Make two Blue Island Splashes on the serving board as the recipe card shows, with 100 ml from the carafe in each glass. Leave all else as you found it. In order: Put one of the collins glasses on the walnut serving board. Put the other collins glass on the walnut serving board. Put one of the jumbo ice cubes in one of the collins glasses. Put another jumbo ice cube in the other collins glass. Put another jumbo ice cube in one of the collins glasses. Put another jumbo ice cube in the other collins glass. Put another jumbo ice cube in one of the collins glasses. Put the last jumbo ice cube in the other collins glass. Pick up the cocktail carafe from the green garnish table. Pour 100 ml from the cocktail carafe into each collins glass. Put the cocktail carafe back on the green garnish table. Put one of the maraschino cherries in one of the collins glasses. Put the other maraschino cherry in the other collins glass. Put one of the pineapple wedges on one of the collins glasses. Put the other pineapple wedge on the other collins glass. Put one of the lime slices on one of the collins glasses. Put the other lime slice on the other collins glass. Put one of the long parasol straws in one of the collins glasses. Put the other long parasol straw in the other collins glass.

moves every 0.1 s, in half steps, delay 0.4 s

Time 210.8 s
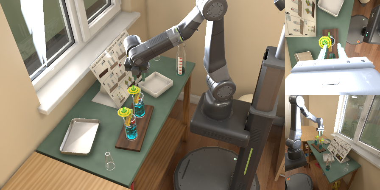C542 R484740542505598520597500476032e563637527

hold
hold
hold
hold
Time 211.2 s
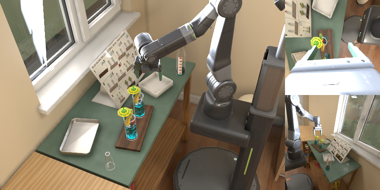C542 R496736539505598521597500476110e574636529

hold
hold
hold
hold
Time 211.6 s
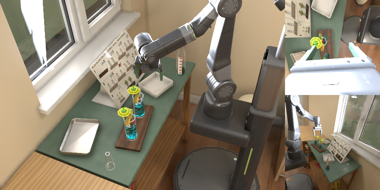C542 R496736539505598520597500476110e574636529

hold
hold
hold
hold
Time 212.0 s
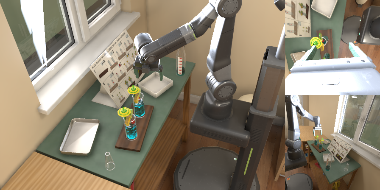C542 R496736539506598520597499476110e574636529

hold
hold
hold
hold
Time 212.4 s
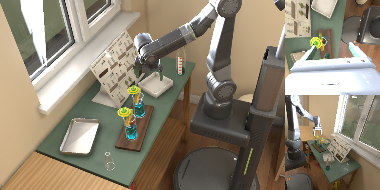C542 R496736539506598520597499476110e574636529

hold
hold
hold
hold
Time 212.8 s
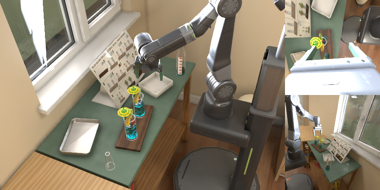C542 R496736539506598520597499476110e574636529

done
